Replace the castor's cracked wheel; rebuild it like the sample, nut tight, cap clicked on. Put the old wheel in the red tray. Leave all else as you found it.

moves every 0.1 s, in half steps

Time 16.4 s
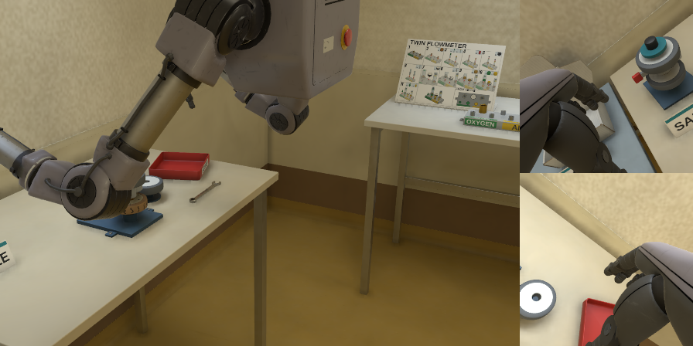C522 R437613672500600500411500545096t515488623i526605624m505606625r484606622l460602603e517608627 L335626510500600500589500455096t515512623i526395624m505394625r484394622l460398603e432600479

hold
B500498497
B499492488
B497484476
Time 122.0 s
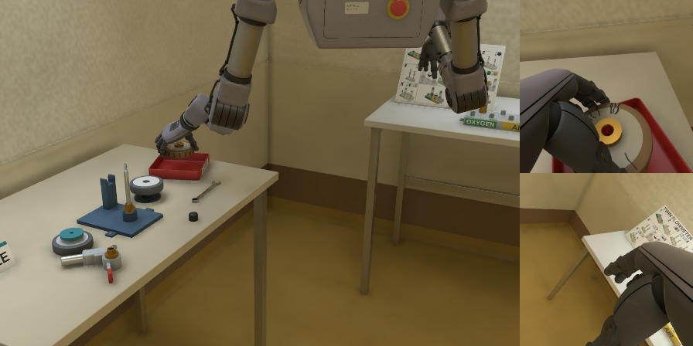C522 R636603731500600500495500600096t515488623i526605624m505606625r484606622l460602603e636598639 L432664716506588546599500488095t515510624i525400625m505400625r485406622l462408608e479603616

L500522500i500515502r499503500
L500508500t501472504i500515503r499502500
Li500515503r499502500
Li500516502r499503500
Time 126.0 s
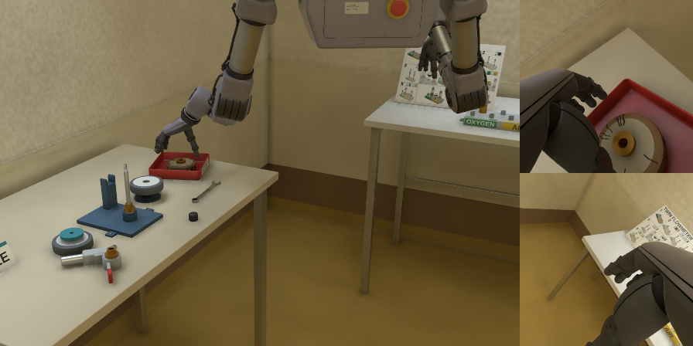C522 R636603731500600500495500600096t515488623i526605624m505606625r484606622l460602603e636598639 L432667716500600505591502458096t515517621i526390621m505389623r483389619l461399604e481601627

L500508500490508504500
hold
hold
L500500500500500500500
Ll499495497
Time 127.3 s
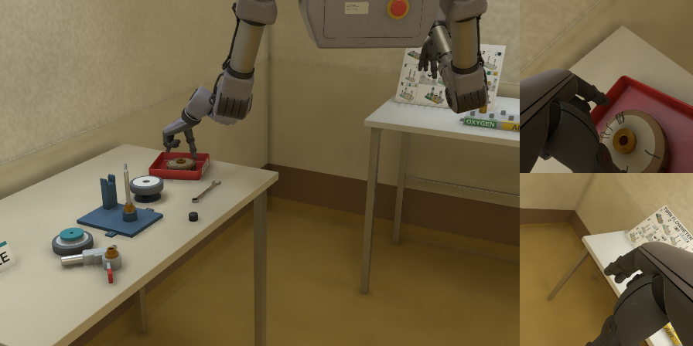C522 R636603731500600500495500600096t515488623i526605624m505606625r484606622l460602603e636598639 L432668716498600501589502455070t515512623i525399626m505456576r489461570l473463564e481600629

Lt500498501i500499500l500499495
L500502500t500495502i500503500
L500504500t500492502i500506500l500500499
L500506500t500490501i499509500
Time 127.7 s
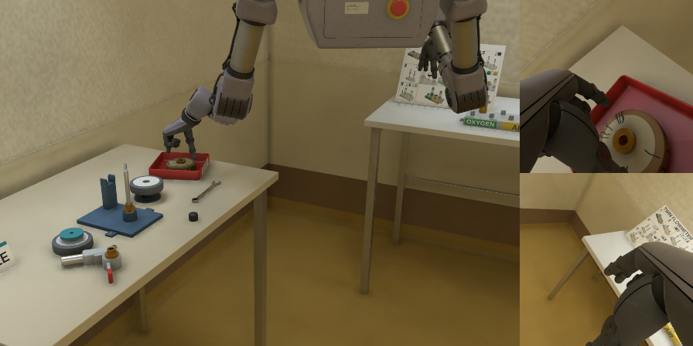C522 R636603731500600500495500600096t515488623i526605624m505606625r484606622l460602603e636598639 L432668716499600501589502455063t515508624i525403626m505457574r489460566l473462559e481600629

L500506500t499489500i499510497
L500504500t499490497i499510493
L500504500t500491493i500509489
L500504500t501491489i500509487
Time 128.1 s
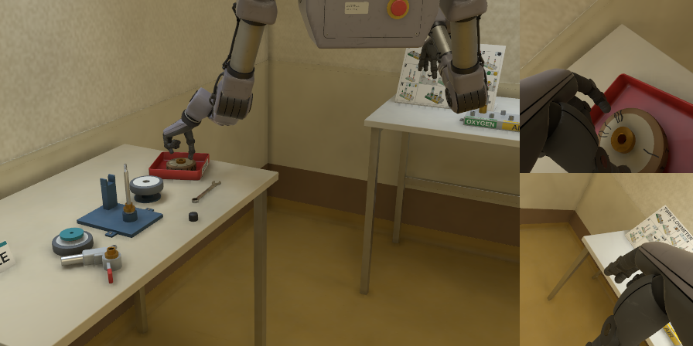C522 R636603731500600500495500600096t515488623i526605624m505606625r484606622l460602603e636598639 L432669716499600501589502455042t515494622i524417619m505457574r489460566l473463560e482600629

L500506500t501491486i500504493
L500506500t500494492i500504495
L500506500t500496495i500503498
L500504500t500499500i500502499
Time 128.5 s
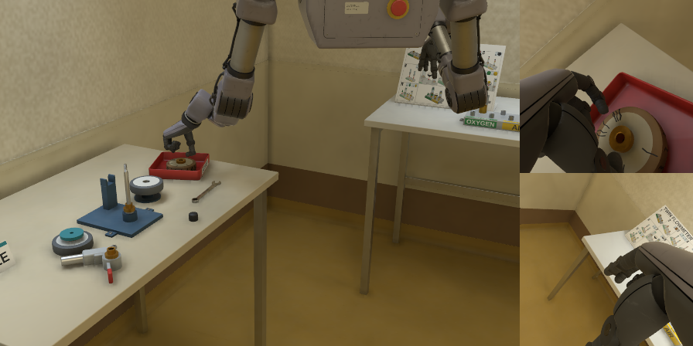C522 R636603731500600500495500600096t515488623i526605624m505606625r484606622l460602603e636598639 L432671716498600501589502455030t516485610i524423610m505457574r489460566l473463560e482600630

L500504500t500493499i499506498m500500498r500500498l500500498
L500506500t500499499i500501500m500499500r500500499l500500499
L500506500t500496499i500505498m500500499
L501506501t499502499i500498500m500500501r500500501l500500501
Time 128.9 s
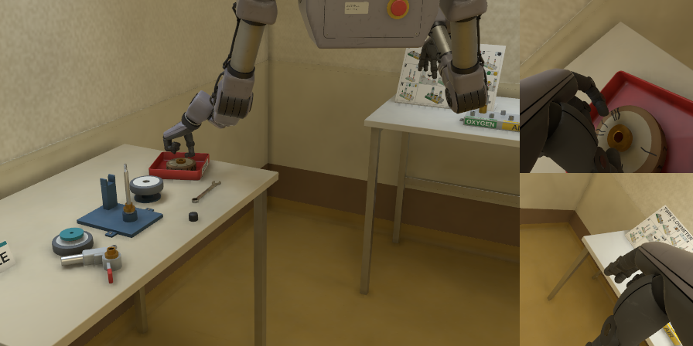C522 R636603731500600500495500600096t515488623i526605624m505606625r484606622l460602603e636598639 L432672716499600501589502455025t516481609i523427609m505456573r489460565l473463559e482600630

Lt500501499i500498500
L501504499
L499506499t500501500
L500508500
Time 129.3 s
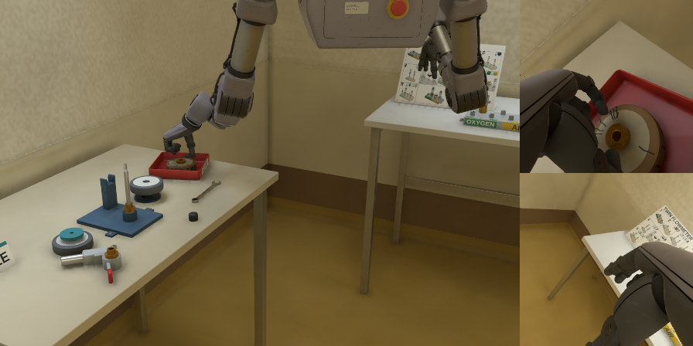C522 R636603731500600500495500600096t515488623i526605624m505606625r484606622l460602603e636598639 L432673716499600501589502455027t516482608i523425609m505457574r489460566l473463559e482600631

L500508500
L500514500
L500520500
L500520500
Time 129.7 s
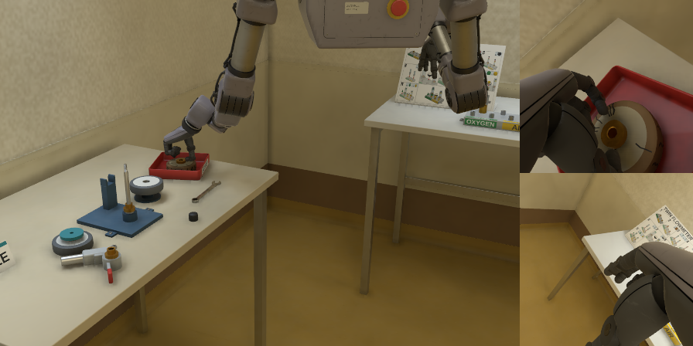C522 R636603731500600500495500600096t515488623i526605624m505606625r484606622l460602603e636598639 L432676716499600501589502455027t515483608i523425609m505457574r489460566l473463559e482599632

L500518500
L500512500
hold
hold
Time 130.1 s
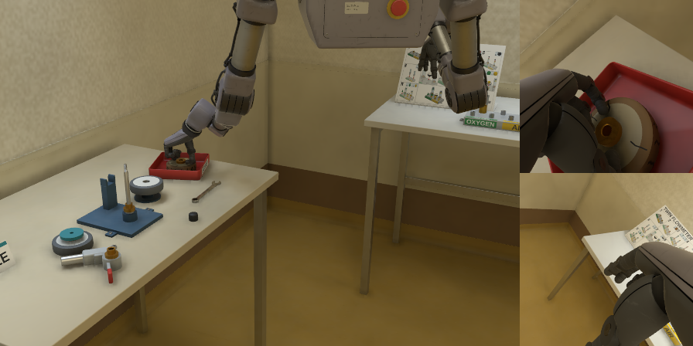C522 R636603731500600500495500600096t515488623i526605624m505606625r484606622l460602603e636598639 L432678716499600501589502455027t515483608i523425609m505457574r489460566l473463559e483599634

hold
Lt501495500i500503500
Lt501494500i500505500
hold
Li500505500
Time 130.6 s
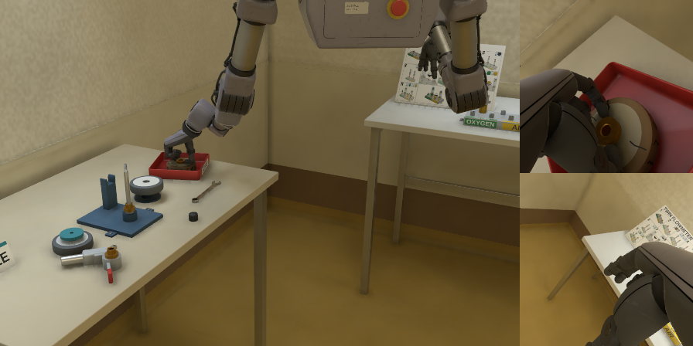C522 R636603731500600500495500600096t515488623i526605624m505606625r484606622l460602603e636598639 L432678716499600501589502455020t516478608i523430609m505457574r489460566l473463559e483599634

Lt500498501i500504501
Li500504501
Lt500498500i500505500
Lt500501500i500501499
Lt500498499i500503498m500500499r500500499l500500499
Lt500496499i500504498m500500497r500500497l500500497
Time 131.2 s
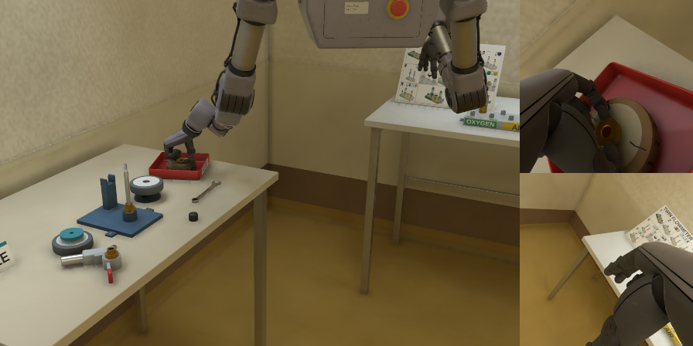C522 R636603731500600500495500600096t515488623i526605624m505606625r484606622l460602603e636598639 L432678716499600501589502455017t516477608i523433609m505456574r489460566l473463559e483599634

Lt500495499i499506498
Lt500494499i499507498m500500497r500500497
Lm500500497r500500497l500500498
Lm500500497l500500498
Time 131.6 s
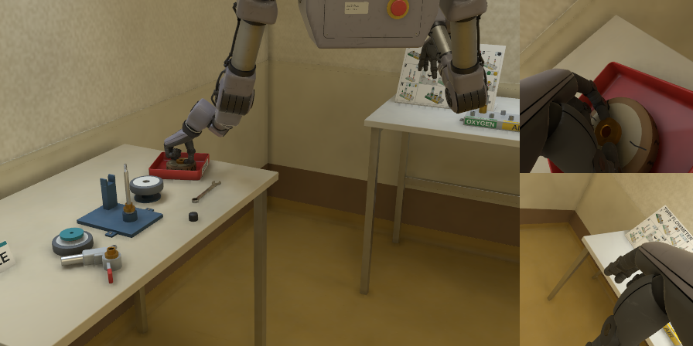C522 R636603731500600500495500600096t515488623i526605624m505606625r484606622l460602603e636598639 L432678716499600501589502455015t515475608i523434609m505456570r489460562l473463556e483599634

Lm500500497r500500497l500500498
L500498497m500500497r500499497l500499498
L500492497
L500488500m500500497r500499498l500499498
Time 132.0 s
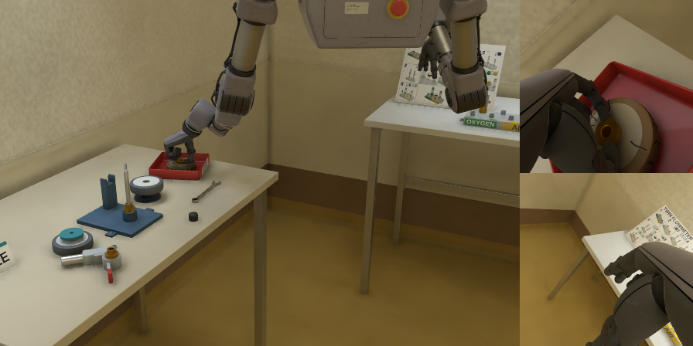C522 R636603731500600500495500600096t515488623i526605624m505606625r484606622l460602603e636598639 L433677715499600501589502455015t515475608i523434610m505456566r488459558l473462554e483599633

L499484501
L499482501t501494498m500499497r500499498l500499498
L500482500
L497480492
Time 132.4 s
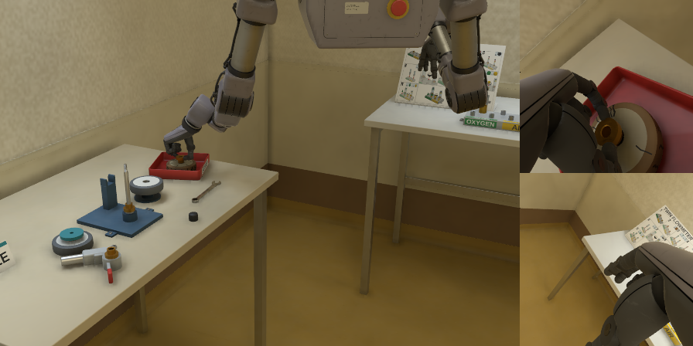C522 R636603731500600500495500600096t515488623i526605624m505606625r484606622l460602603e637598639 L432674716498600501589502455015t515475608i523434610m505456563r488458556l472461551e482600631

L491478475
L483478451
L476480430
L470482413
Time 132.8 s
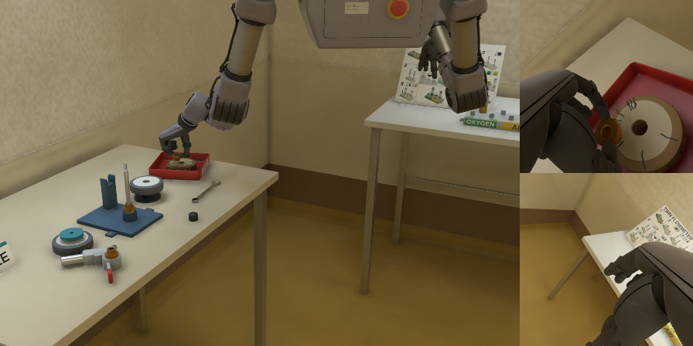C522 R636603731500600500495500600096t515488623i526605624m505606625r484606622l460602603e637598639 L429669707498600501589502455015t515475608i523434610m505455563r488458556l472461551e478602620

L468484409
L468488406
L468490406
L468492403
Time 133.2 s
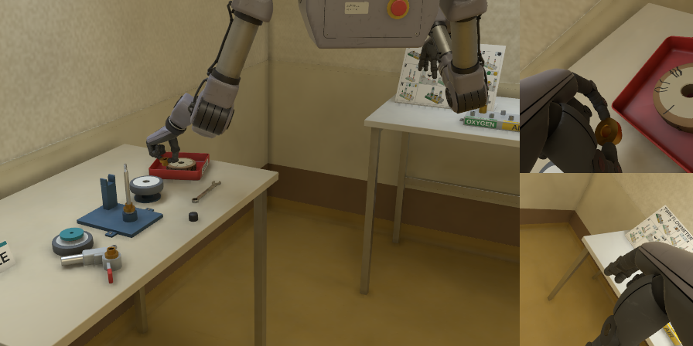C522 R636603731500600500495500600096t515488623i526605624m505606625r484606622l460602603e637598639 L424667690498600501589502455015t515475608i523434610m505455563r488458556l472461551e469600599

L467494405
L468498406
L470500413
L476504427
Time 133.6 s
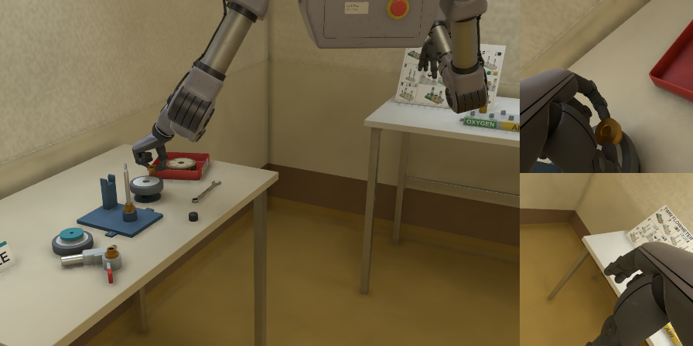C522 R636603731500600500495500600096t515488623i526605624m505606625r484606622l460602603e637598639 L416666668498600501589502455015t515475608i523434610m505455563r488458556l472461551e459592580

L482508449
L489508471
L495504487
hold
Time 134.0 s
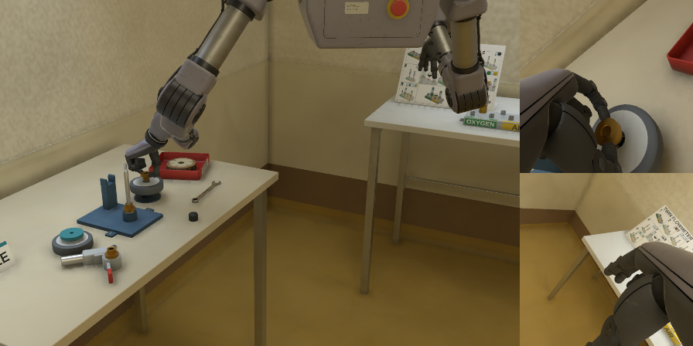C522 R636603731500600500495500600096t515488623i526605624m505606625r484606622l460602603e637598639 L414667660499600501589502455015t515475608i523434610m505455563r488458556l472461551e456588575

hold
hold
L500502500499500504500
L500504500497500509500
L501506501497500509500
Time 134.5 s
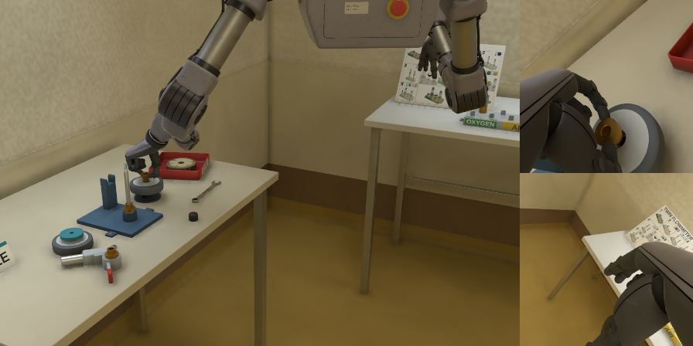C522 R636603731500600500495500600096t515488623i526605624m505606625r484606622l460602603e636598639 L413668660496600500589504455015t515475608i523434610m505455563r488458556l472461551e457589575

L500504500
L500502500500500503500
L499502499
L500506500
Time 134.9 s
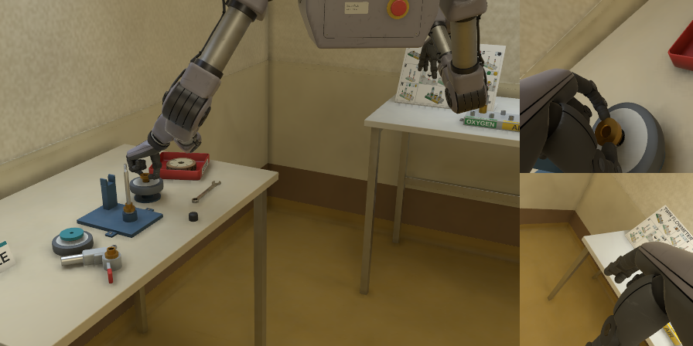C522 R636603731500600500495500600096t515488623i526605624m505606625r484606622l460602603e636598639 L413668660493600500589506455015t515475608i523434610m505455563r488458556l472461551e458590576

L500508500
L500508500
L500510500
L500510500
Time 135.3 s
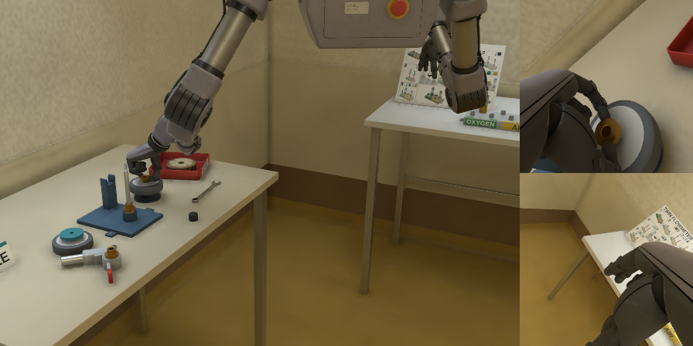C522 R636603731500600500495500600096t515488623i526605624m505606625r484606622l460602603e636598639 L413670660493600500589506455015t515475608i523434610m505455563r488458556l472461551e459591576

L500510500t502495499i499508497r500499500l500499499
hold
hold
hold
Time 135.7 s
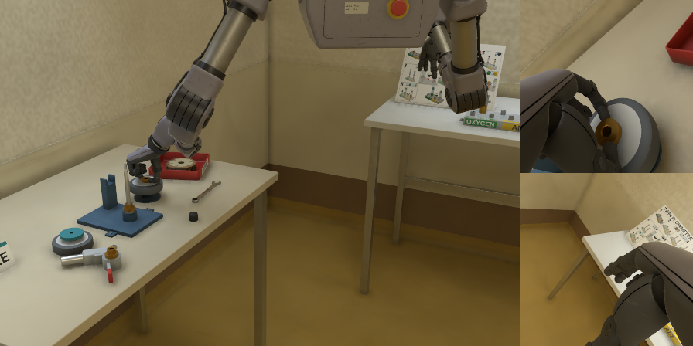C522 R636603731500600500495500600096t515488623i526605624m505606625r484606622l460602603e636598639 L413671660493600500589506455015t516475608i523434610m505455563r488457556l472460550e460592577

Lt501496499i500506498
Lt500499499i500502499
Lt500501500i500499500
hold
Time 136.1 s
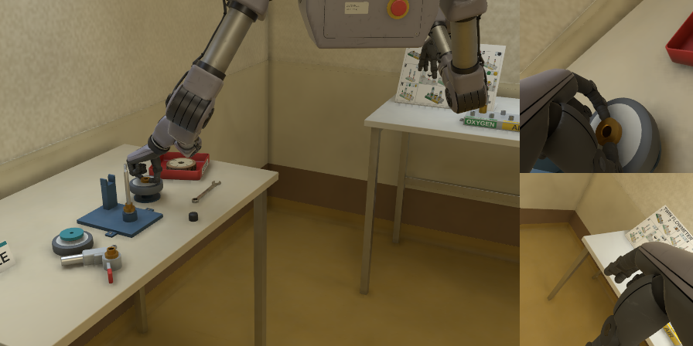C522 R636603731500600500495500600096t515488623i526605624m505606625r484606622l460602603e636598639 L413671660493600500589506455016t516475608i523433610m505455563r488457556l472460550e460592577

Lt500501500
Lt500502500i500499499
Lt500504500i500497499
Lt500508501i501492499m500501503r500501503l500501503
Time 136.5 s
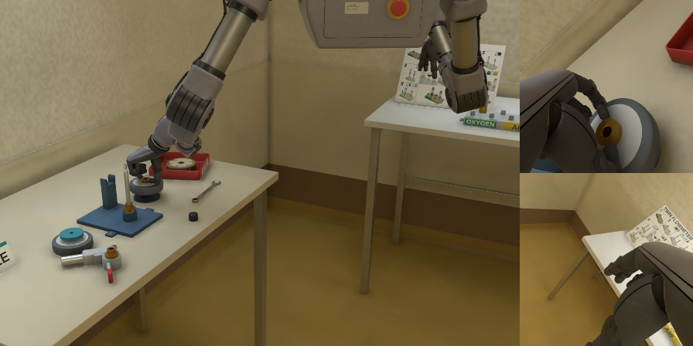C522 R636603731500600500495500600096t515488623i526605624m505606625r484606622l460602603e636598639 L413671660493600500589506455019t516478608i523431610m505455563r488457556l472460550e460592577

Lt500510501i501492500m500501507r500501505l501502505
Lt500509500m500502507r500501505l501503506
Lt499506500i500498500m500500506r500501505l500502505
Lm500500505r500501505l500500504
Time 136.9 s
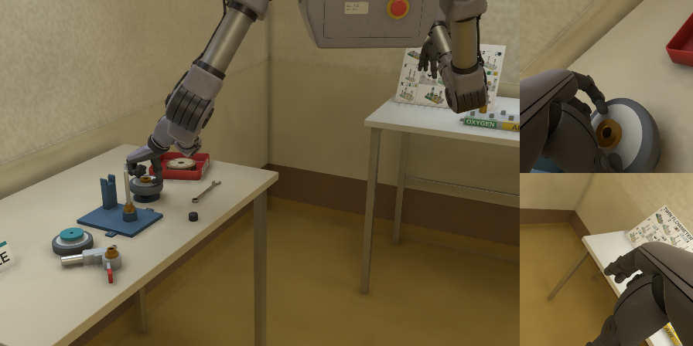C522 R636603731500600500495500600096t515488623i526605624m505606625r484606622l460602603e636598639 L413671660493600500589506455031t516487609i524424609m505457570r488459562l473463557e460591577

Lr500501504l500500503
L500492500t500501499
L501480499t500500499
L500468500500498500500t500498499
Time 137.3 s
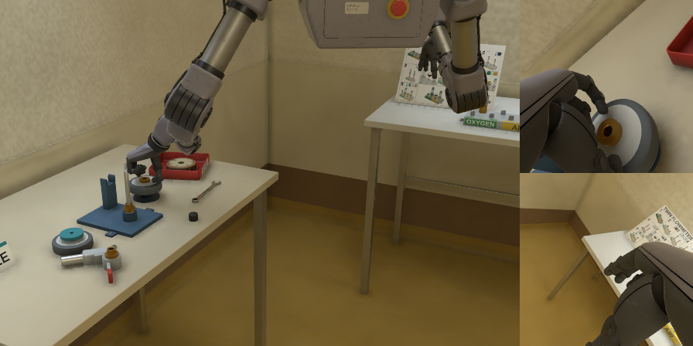C522 R636603731500600500495500600096t515488623i526605624m505606625r484606622l460602603e636598639 L414669660493600500589506455032t515487609i524424609m505457574r489460566l473463559e459590576

L500464500501494499500t500497499
L497470500510480496500t500497499m500500501
L498478496517466491500t500498500
L500484497524454490500
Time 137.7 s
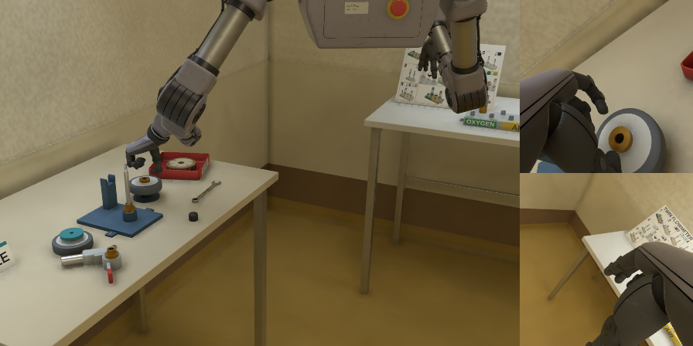C522 R636603731500600500495500600096t515488623i526605624m505606625r484606622l460602603e637598639 L413663660496600505595505468028t515484608i524424609m505457574r489460566l473463559e455587574

L501484499527450490500
L503486497528448494500
L501486496528448497500
L503488497530446498500
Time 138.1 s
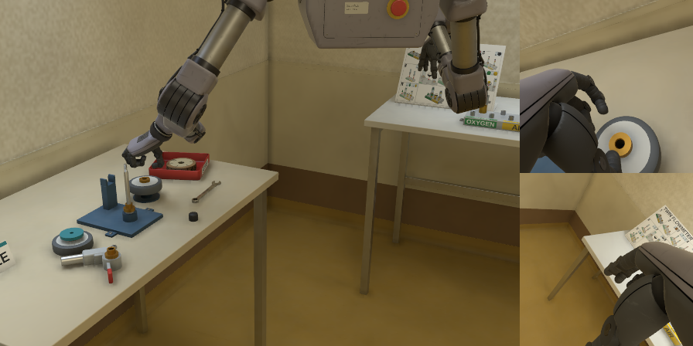C522 R636603731500600500495500600096t515488623i526605624m505606625r484606622l460602603e636598639 L414660660497598522600503500028t515484608i524424609m505457574r489460566l473463559e457588573

L504486498530448501500
L506486500527452504500
L506490503521460507500
L506498503514470505500
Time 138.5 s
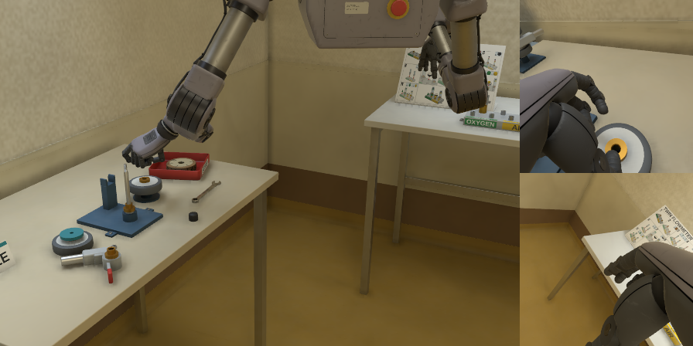C522 R636603731500600500495500600096t515488623i526605624m505606625r484606622l460602603e636598639 L414657660483591539592501539028t515484608i524424609m505457574r489460566l473463559e462592575

L504504501510480504500
L503504500506490503500
hold
hold
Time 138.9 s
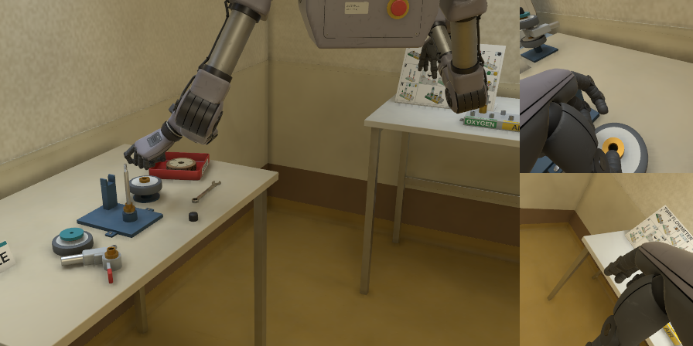C522 R636603731500600500495500600096t515488623i526605624m505606625r484606622l460602603e636598639 L415657661478588541588500547028t515484608i524424609m505457574r489460566l473463559e465594576

L499500501
hold
Lt500504504i501493503m500498504r500500502
Lt499517512i502479505m500486524r500500513l500501506
